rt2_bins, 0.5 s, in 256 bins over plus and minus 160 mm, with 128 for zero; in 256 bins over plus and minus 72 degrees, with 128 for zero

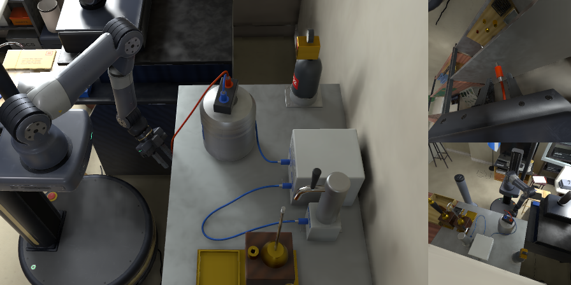R 403 121 652, 58 -40 -70, 50 86 -9, 31. Base. Camera 671 -746 2097, -6 55 -83, 100 4 -4

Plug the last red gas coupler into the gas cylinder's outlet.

0 142 117 108 127 129 128 182 128 128 128
